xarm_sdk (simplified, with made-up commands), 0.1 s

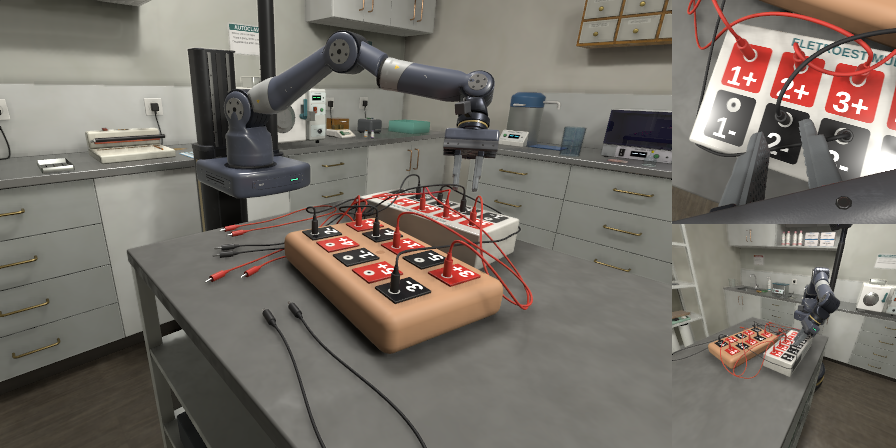R 736 139 978, 27 -46 -85, -87 -49 -1, 28. Base. Camera 1148 -602 1170, -70 63 -34, 66 75 2
arm.set_servo_cartesian([736.0, 138.9, 977.9, -179.6, -32.1, -60.7])
arm.set_gripper_position(218)
base.move(0.0, 0.0, 0.0)

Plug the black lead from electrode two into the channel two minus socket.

arm.set_servo_cartesian([726.3, 138.2, 1007.2, -184.5, -30.2, -54.1])
arm.set_gripper_position(241)
base.move(-0.1, 0.0, 0.0)
